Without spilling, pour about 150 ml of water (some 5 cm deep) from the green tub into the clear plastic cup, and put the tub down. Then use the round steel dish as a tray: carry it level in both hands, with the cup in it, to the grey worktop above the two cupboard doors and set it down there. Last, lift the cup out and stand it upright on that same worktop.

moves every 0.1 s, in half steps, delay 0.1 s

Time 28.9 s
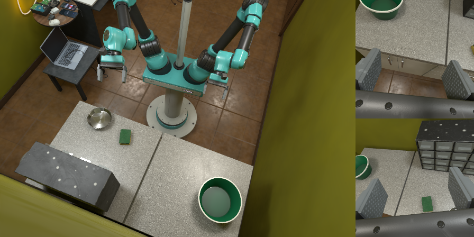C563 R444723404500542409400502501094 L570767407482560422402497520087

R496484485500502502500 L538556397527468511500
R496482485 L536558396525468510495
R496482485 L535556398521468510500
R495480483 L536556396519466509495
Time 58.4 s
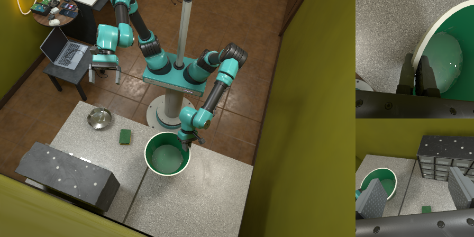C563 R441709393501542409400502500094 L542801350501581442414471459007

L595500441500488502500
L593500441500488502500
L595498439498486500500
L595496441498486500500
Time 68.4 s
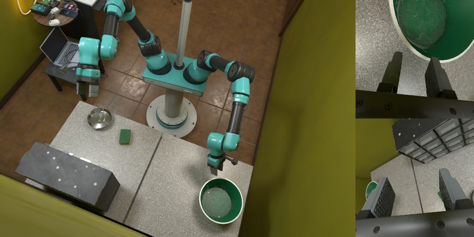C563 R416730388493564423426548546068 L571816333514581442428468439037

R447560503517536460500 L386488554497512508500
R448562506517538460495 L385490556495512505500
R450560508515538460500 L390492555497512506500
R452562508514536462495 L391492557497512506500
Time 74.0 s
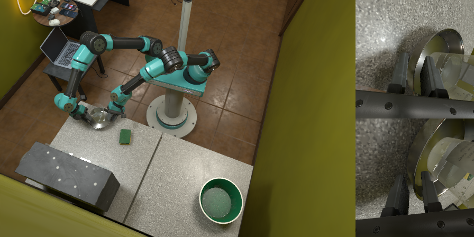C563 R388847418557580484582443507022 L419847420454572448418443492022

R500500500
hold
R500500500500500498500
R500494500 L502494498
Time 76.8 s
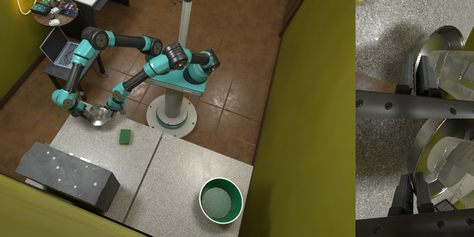C563 R391833416557581486582444509009 L422833419455573449417444493009

R561468465501494496500 L562466470501488504500
R576476458499492496500 L577474464499486504500
R587488452499492496500 L588486458499484504500
R594496447501490496500 L595494455499484504500
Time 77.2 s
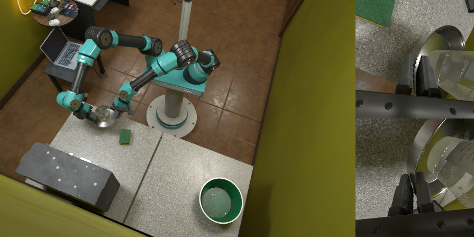C563 R406827408557581489582444514009 L436827413458573446418444488009

R601498444501490496500 L601496454499482504500
R601498444501490496500 L601496454499482504500
R603498442501490496500 L603496452499482504500
R603498442501488496500 L603498452499482504500
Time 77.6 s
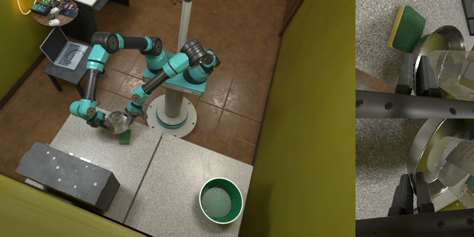C563 R428827396558581494580444521009 L458827403463573443419444481010

R601498444501490496500 L601496456499482504500
R603500444501490496500 L601498454500482502500
R601498444499490496500 L601496454500482502500
R601498444501490496500 L601496454497482504500
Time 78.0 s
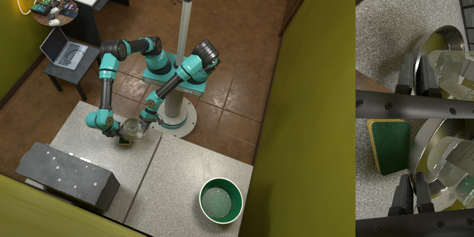C563 R451827384558581500578444528009 L480827394468573440422444473010

R603498444501488496500 L601498454499482504500
R603498442501490496500 L603498454499482504500
R603498442501490496500 L601496454498482502500
R603498442501490496500 L601498454498482502500
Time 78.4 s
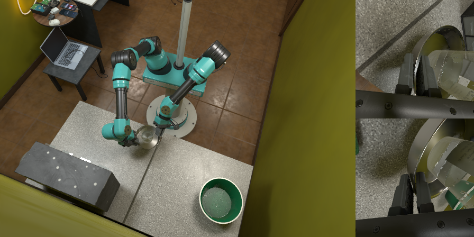C563 R473827372558581505575444535009 L501827384474573437425444466010

R601500444501490496500 L601498454499484504500
R596502447501490496500 L594500457499484504500
R585510451501492496500 L585506462498484502500
R574518458501494496500 L575514466497486504500
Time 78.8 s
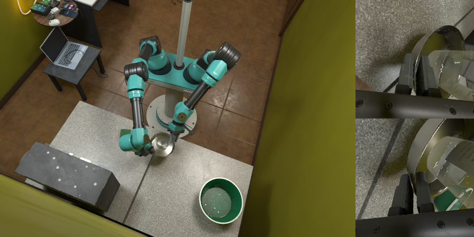C563 R498828359557581511571444543009 L524828374480573435428444459009

R559526465501496496500 L560524471497488504500
R543532475501496496500 L544528479498490502500
R525536484 L529534487498492502500
R514540490 L516536490
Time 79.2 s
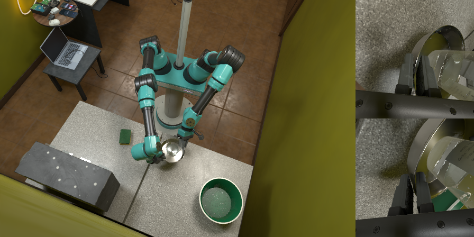C563 R508834354557581513569444546009 L534834370483573434429444456009

R503538494 L507536495497494504500
R498538498 L503536496
R496532499502502498500 L500530498
R496530499 L500528498
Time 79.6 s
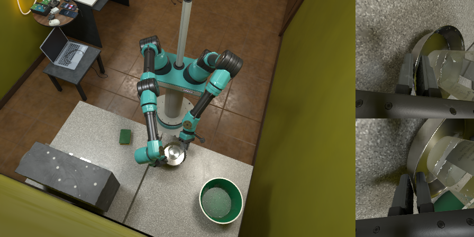C563 R509842353557581513569444546009 L535843370483573434430444456010

R496522501 L500518498
R494514501 L498510498
hold
hold
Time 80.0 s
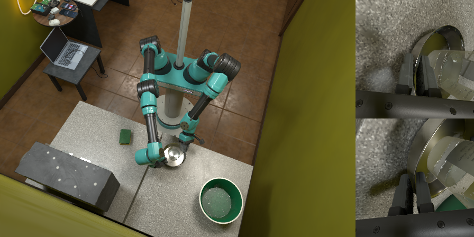C563 R509846353557581513569444546009 L535846370483573433430444456010

hold
hold
L501502496
hold
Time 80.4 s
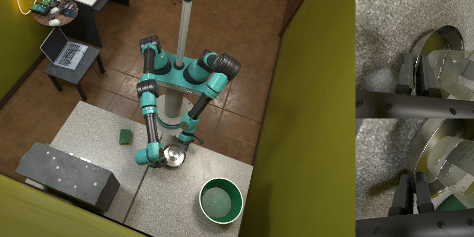C563 R509846353557581513569444546009 L535846370483573434430444456010

hold
hold
hold
hold
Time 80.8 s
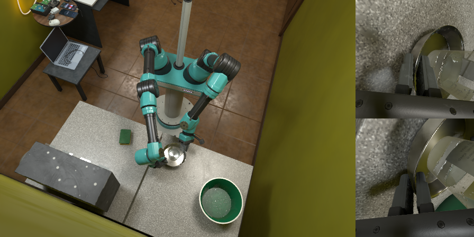C563 R509846353557581513569444546009 L535846370483573433430444456010

hold
hold
hold
hold
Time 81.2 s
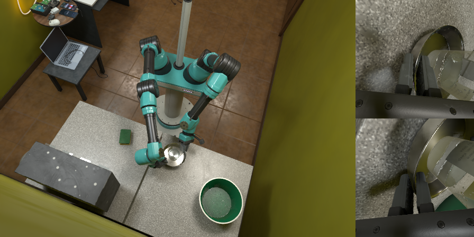C563 R509846353557581513569444546009 L535846370483573433430444456010

hold
hold
hold
hold
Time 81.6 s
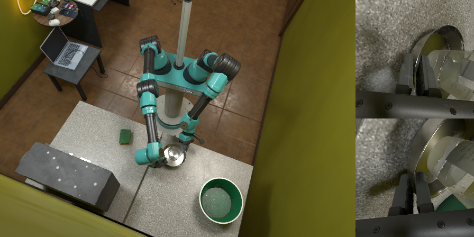C563 R509846353557581513569444546009 L535846370483573433430444456010

hold
hold
hold
hold
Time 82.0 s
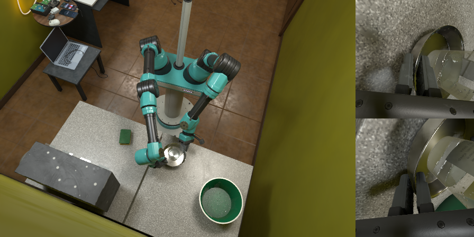C563 R509846353557581513569444546009 L535846370483573433430444456010

hold
hold
hold
hold
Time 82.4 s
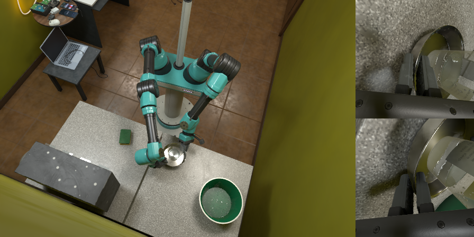C563 R509846353557581513569444546009 L535846370483573433430444456010

hold
hold
hold
hold
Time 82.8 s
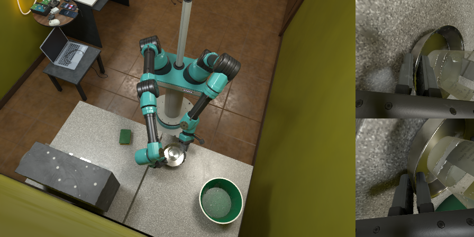C563 R509846353557581513569444546009 L535846370483573433430444456010

hold
hold
hold
hold
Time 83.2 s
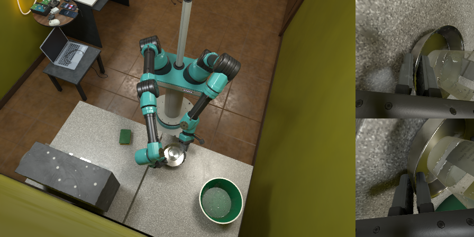C563 R509846353557581513569444546009 L535846370483573433430444456010

hold
hold
hold
hold
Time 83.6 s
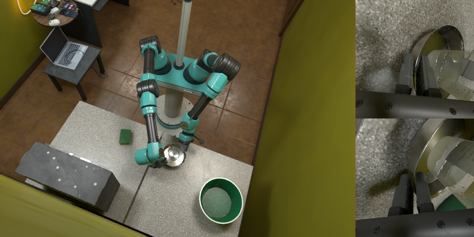C563 R509846353557581513569444546009 L535846370483573433430444456010

hold
hold
hold
hold
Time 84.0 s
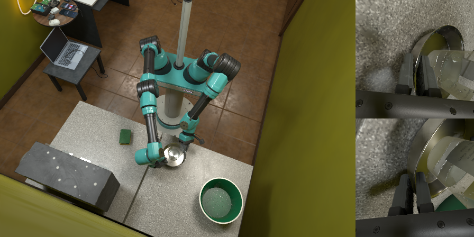C563 R509846353557581513569444546009 L535846370483573433430444456010

hold
hold
hold
hold
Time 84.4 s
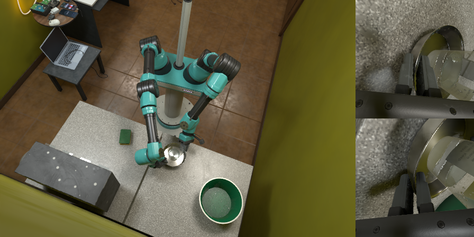C563 R509846353557581513569444546009 L535846370483573433430444456010

hold
hold
hold
hold
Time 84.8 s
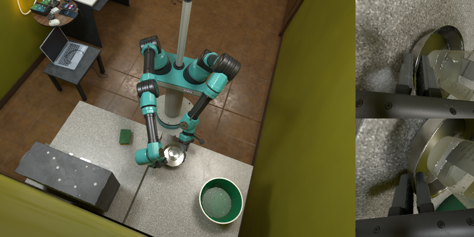C563 R509846353557581513569444546009 L535846370483573433430444456010

hold
hold
hold
hold
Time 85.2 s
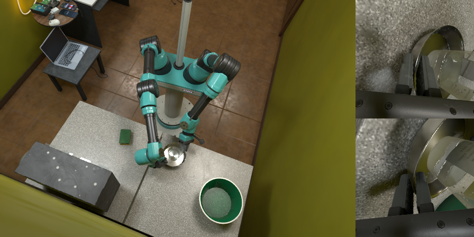C563 R509846353557581513569444546009 L535846370483573433430444456010

hold
hold
hold
hold
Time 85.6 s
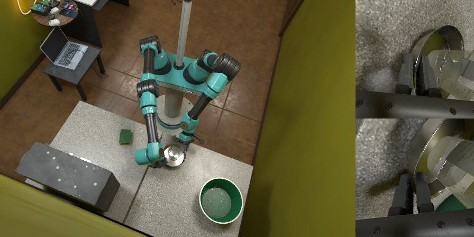C563 R509846353557581513569444546009 L535846370483573433430444456010

hold
hold
hold
hold
